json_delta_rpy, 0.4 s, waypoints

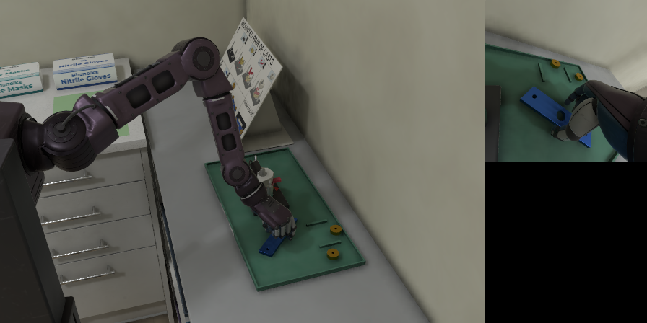R 129 -583 20, 9 -6 -99, -57 -82 0, 29, tips 13 10 104, 13 68 105, 5 37 62, -8 34 56, -18 33 50. Base. Camera -825 -430 903, 82 -6 -57, -9 -100 -3

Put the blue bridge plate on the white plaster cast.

{"arm": {"position": {"x": -0.2, "y": 0.6, "z": -2.9}, "rotation": {"roll": -0.1, "pitch": -0.1, "yaw": 0.5}, "grip": 0.26, "thumb": {"thumb_x": 0.0, "thumb_y": 5.9, "thumb_z": 0.0}, "index": {"index_x": 0.0, "index_y": -5.0, "index_z": 0.0}, "middle": {"middle_x": -0.8, "middle_y": 0.0, "middle_z": 0.1}, "ring": {"ring_x": 0.0, "ring_y": 0.0, "ring_z": 0.4}, "little": {"little_x": -0.8, "little_y": 0.0, "little_z": -0.5}}, "base": {"forward": 0.0, "left": -0.2, "turn_left": 0.0}}
